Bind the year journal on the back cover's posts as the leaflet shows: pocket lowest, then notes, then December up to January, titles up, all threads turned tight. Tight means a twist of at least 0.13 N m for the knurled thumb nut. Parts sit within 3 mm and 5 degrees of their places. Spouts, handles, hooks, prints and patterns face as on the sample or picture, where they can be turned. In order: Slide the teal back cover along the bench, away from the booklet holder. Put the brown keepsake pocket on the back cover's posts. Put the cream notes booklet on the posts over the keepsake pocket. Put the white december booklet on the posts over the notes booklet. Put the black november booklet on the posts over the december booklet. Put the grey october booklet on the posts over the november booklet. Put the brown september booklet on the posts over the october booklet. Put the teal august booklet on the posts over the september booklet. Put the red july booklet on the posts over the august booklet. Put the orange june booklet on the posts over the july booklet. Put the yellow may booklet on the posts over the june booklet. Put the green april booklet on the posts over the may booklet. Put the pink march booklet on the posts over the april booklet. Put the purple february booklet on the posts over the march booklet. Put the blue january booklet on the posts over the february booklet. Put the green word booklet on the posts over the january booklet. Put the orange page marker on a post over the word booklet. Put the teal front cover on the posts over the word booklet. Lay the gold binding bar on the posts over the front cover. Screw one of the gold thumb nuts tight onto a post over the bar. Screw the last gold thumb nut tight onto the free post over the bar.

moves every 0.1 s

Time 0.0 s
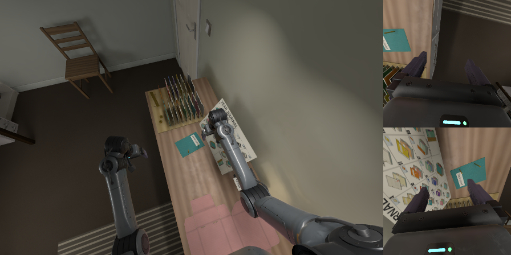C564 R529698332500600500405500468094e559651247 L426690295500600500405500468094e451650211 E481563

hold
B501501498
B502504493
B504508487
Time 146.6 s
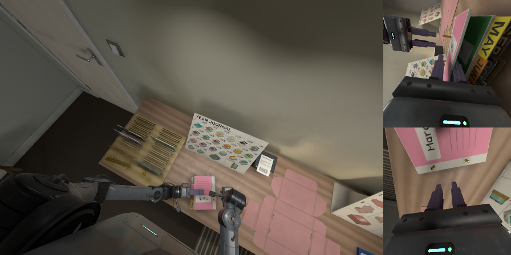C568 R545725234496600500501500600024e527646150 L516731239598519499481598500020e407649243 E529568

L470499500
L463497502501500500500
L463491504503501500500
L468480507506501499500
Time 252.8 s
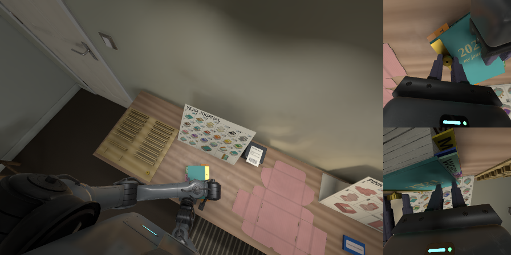C568 R499725261516556581402500520024e529645159 L522725248500600500436500577024e434649246 E529568

L500501500500554500500e507499517
L500501500500554500500
L500501500500555500500
L499501500500551500500
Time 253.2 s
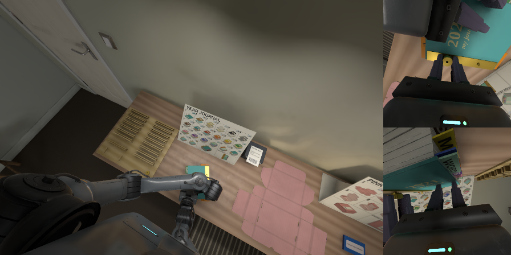C568 R499725261516556581402500520024e529645158 L522725248500600500513500599024e438648253 E529568

L499501500500532500500
hold
hold
L500501500500523500500
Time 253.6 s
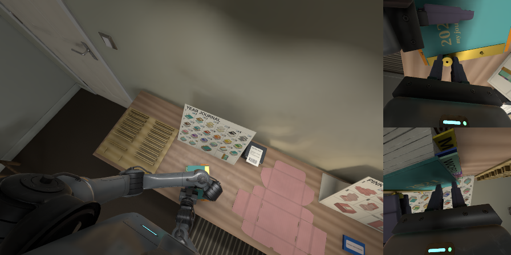C568 R499725261516556581402500520024e529645158 L522725248500600500540500592024e439648256 E529568

L500501500500546500500
L500501500500554500500
L500501500500555500500
L500501500500555500500
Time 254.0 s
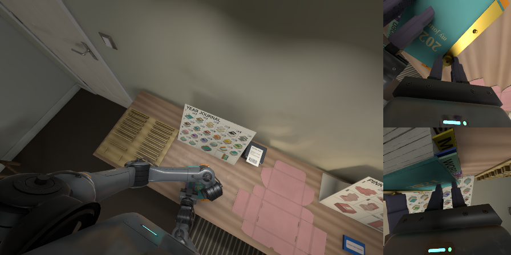C568 R499725261516556581402500520024e529645158 L522725248500600500592500539024e446645266 E529568

L500501500500554500500
L500501500500555500500
L500501500500555500500
L500501500500554499500
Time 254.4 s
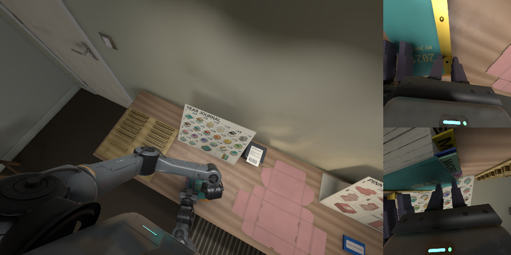C568 R499725261516556581402500520024e529645158 L522725248500600500591500459024e454638277 E529568

L500501500500551499500
L500501500500532500500
hold
hold
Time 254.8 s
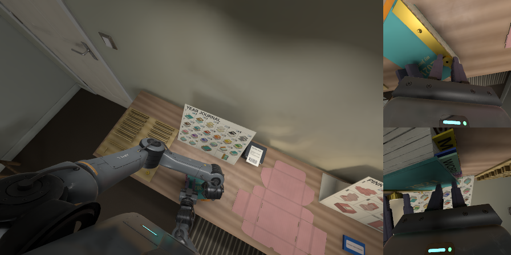C568 R499725261516556581402500520024e529645158 L522725248500600500562500422024e459634282 E529568

hold
L500501500500524500500
L500501500500547499500
L500501500500553499500
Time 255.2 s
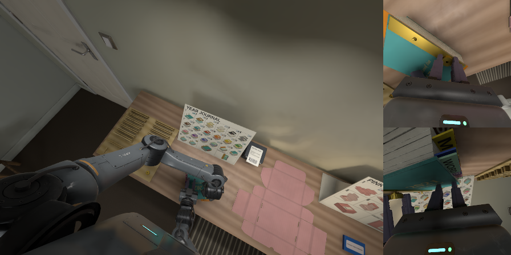C568 R499725261516556581402500520024e529645159 L522725248500600500531500405024e462631285 E529568

L500501500500554500500
L500501500500554500500
L500501500500554500500
L500501499500555500500
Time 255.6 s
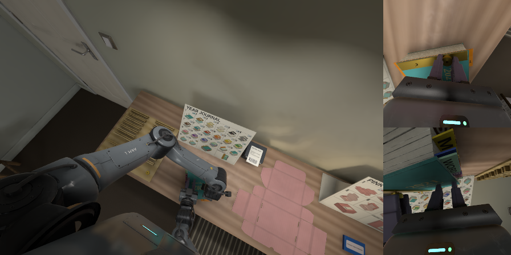C568 R499725261516556581402500520024e529645158 L522725248500600500452500412024e470623290 E529568

L500501499500555500500
L500501499500554500500
L500501499500550500500
L500501499500531500500
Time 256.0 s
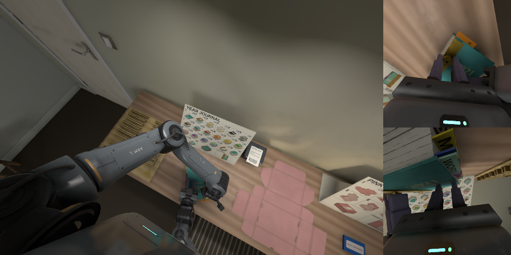C568 R499725261516556581402500520024e529645158 L522725248500600500403500474024e479614292 E529568

L500501499500511500500
hold
hold
L500501499500499500510
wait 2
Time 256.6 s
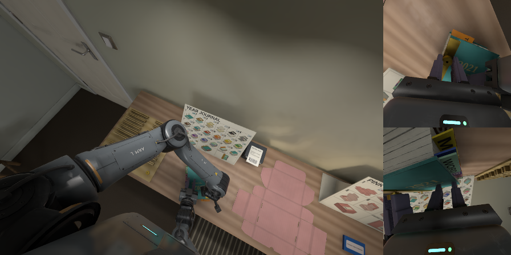C568 R499725261516556581402500520024e529645158 L522725248500600500401500484024e480613292 E529568

hold
hold
hold
L500500499500487500500
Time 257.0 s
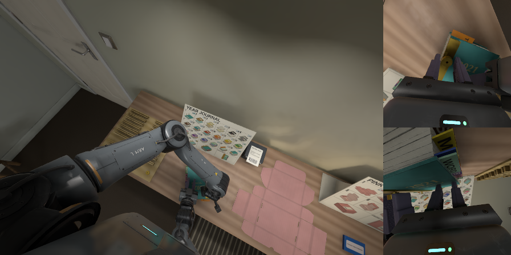C568 R499725261516556581402500520024e529645158 L522726248500600500401500483034e480613292 E529568

L500500499500463500500
L499500500500447500500
L499501500500443500500
L500501499500442500500
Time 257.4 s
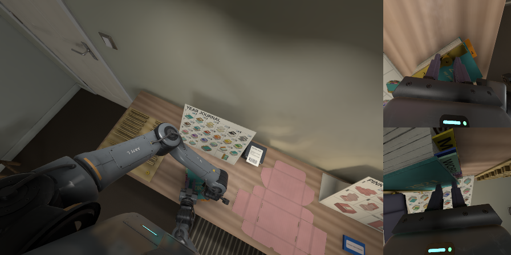C568 R499725261516556581402500520024e529645158 L522725248500600500435500424034e473620291 E529568

L500500499500443500500e477522491
L500500500500443500500
L499501500500442500500
L500501499501442500500
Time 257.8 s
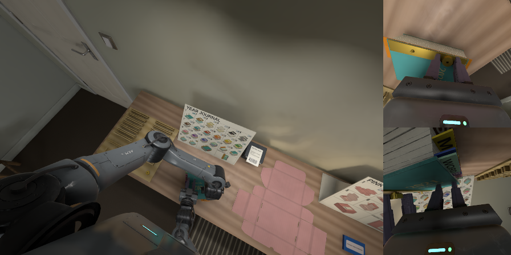C568 R499726261516556581402500520024e529645159 L522726248500600499518500402034e463629287 E529568

L500500499501443500500
L501500499500443500500
L500500499500442500500
L500500499500442500500
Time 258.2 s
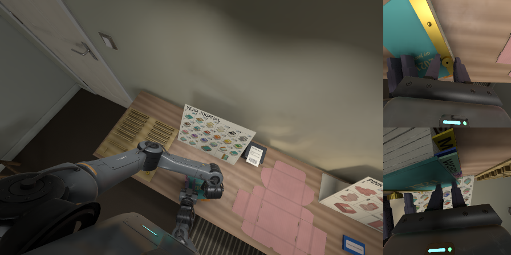C568 R499725261516556581402500520024e529645159 L522726248499600500588500452034e455637279 E529568

L500500499500443500500e479518475
L500501499501443500500
L499501499501443500500
L500500500500443500500
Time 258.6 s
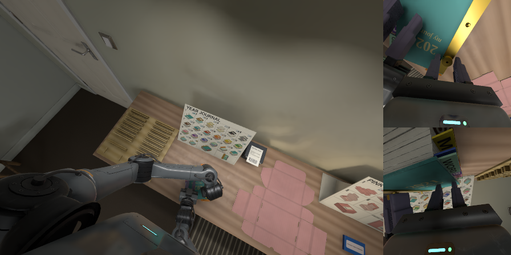C568 R499725261516556581402500520024e529645158 L522725248500600500593500537034e447644267 E529568

L500500500500443500500
L500500499501443500500
L500500499501443500500
L500500499500443499500
